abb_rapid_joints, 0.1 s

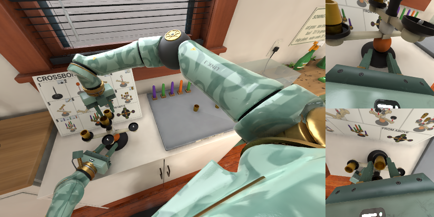R joints 106 10 -110 67 -103 89 -154, 580 -53 147, 0 1 -100, 4 -100 -1, 38. L joints 18 20 -38 98 64 -28 149, 500 0 27, 57 -76 -30, -80 -60 0, 41. Torso joints 279. Base. Head -37 48. Camera 152 -47 553, 54 -40 -74, -60 -80 0
T_ROB_R: MoveAbsJ [105.9,9.7,-109.6,66.7,-102.7,89.1,-154.5], vmax, fine, tool0;
T_ROB_R: g_MoveTo 38.3;
T_ROB_L: MoveAbsJ [18.3,19.6,-37.9,97.9,64.0,-28.5,149.2], vmax, fine, tool0;
T_ROB_L: g_MoveTo 40.9;
Set_torso [278.8];
Set_base [0.0,0.0,0.0];
Set_head [-36.6,47.7];

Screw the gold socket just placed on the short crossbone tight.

T_ROB_R: MoveAbsJ [105.9,9.6,-109.6,66.4,-102.7,89.2,-154.3], vmax, fine, tool0;
T_ROB_L: MoveAbsJ [18.4,19.2,-37.9,97.0,63.2,-29.4,149.7], vmax, fine, tool0;
T_ROB_L: g_MoveTo 40.3;
Set_head [-36.5,47.8];
